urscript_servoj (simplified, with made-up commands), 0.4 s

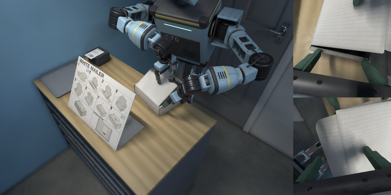R joints 131 4 -100 91 115 -78 13, 405 70 145, -19 6 -98, 92 -34 -20, 104. L joints 115 46 -97 96 -64 68 -68, 496 154 80, -17 -47 -86, -93 36 -1, 100. Torso joints 405. Base. Camera 1185 434 836, -60 -38 -71, -53 85 -2
right: servoj([2.2848, 0.0621, -1.7520, 1.5906, 2.0125, -1.3645, 0.2350])
right: rq_move(14)
left: servoj([2.0071, 0.7955, -1.6949, 1.6795, -1.1231, 1.1846, -1.1882])
left: rq_move(22)
set_torso([0.405])
set_base([0.000, 0.000, 0.0000])

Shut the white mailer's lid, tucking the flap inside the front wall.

right: servoj([2.3179, 0.0596, -1.7891, 1.6457, 1.9320, -1.3405, 0.2927])
right: rq_move(62)
left: servoj([1.9911, 0.7910, -1.6990, 1.6707, -1.1317, 1.1732, -1.1990])
set_base([0.000, 0.000, -0.0001])
